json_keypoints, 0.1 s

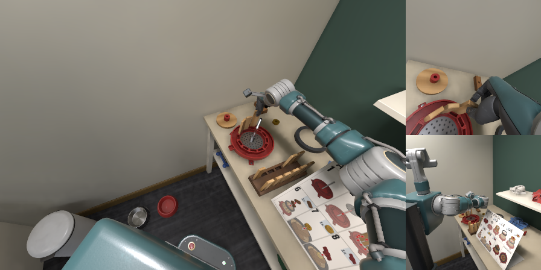R 716 -6 164, 1 0 -100, 97 23 1, 0, tips 15 35 125, 16 54 126, 6 45 63, -10 43 56, -22 42 51. Base. Camera 124 26 692, 55 23 -80, 39 -92 0
{"arm": {"points": [714.8, -6.4, 283.6, 706.1, -8.5, 163.5, 725.6, -3.8, 163.7], "thumb": [14.6, 34.6, 124.5], "index": [16.2, 54.1, 126.0], "middle": [6.4, 45.1, 63.2], "ring": [-10.2, 43.2, 55.7], "little": [-21.9, 41.6, 51.0]}, "base": [0.0, 0.0, 0.000]}

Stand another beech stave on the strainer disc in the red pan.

{"arm": {"points": [712.4, -8.9, 280.9, 702.0, -10.0, 161.0, 721.9, -5.8, 160.9], "thumb": [17.0, 50.3, 119.5], "index": [18.9, 38.3, 119.9], "middle": [6.4, 44.8, 63.5], "ring": [-10.3, 43.5, 55.4], "little": [-21.5, 41.6, 51.0]}, "base": [0.1, 0.0, 0.000]}
